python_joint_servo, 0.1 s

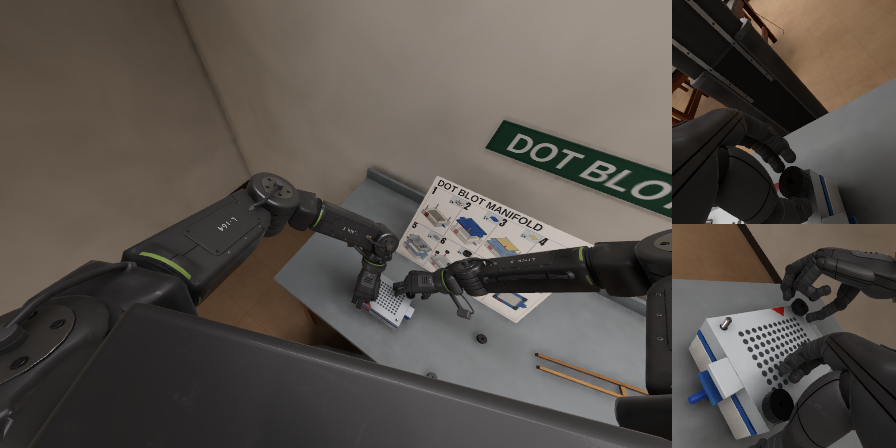R joints 84 40 -146 100 -2 9 55, 361 -158 73, 1 1 -100, -2 100 1, 66, tips 13 0 105, 20 79 106, 5 78 105, -9 33 56, -18 33 50. L joints 67 3 -117 71 -70 74 57, 329 -11 78, 1 0 -100, 99 -11 1, 32, tips 13 -17 104, 20 -62 105, 5 -61 105, -8 -34 56, -18 -33 50. Torso joints 872. Base. Camera 122 14 750, 54 12 -83, 22 -98 0
right.servo_j([1.460, 0.690, -2.554, 1.742, -0.042, 0.157, 0.958])
right.gripper.move(0.066)
right.move_thumb(0.013, 0.000, 0.105)
right.move_index(0.020, 0.079, 0.106)
right.move_middle(0.005, 0.078, 0.105)
right.move_ring(-0.009, 0.033, 0.056)
right.move_little(-0.018, 0.033, 0.050)
left.servo_j([1.168, 0.045, -2.045, 1.247, -1.216, 1.285, 0.995])
left.gripper.move(0.032)
left.move_thumb(0.013, -0.017, 0.104)
left.move_index(0.020, -0.062, 0.105)
left.move_middle(0.005, -0.061, 0.105)
left.move_ring(-0.008, -0.034, 0.056)
left.move_little(-0.018, -0.033, 0.050)
torso.move(0.872)
base.move(0.000, 0.000, 0.000)

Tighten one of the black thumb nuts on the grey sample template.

right.servo_j([1.431, 0.673, -2.547, 1.704, -0.040, 0.167, 0.959])
right.gripper.move(0.067)
right.move_thumb(0.013, 0.001, 0.105)
right.move_middle(0.006, 0.079, 0.105)
left.servo_j([1.168, 0.043, -2.044, 1.240, -1.214, 1.289, 0.990])
base.move(0.000, 0.000, 0.001)
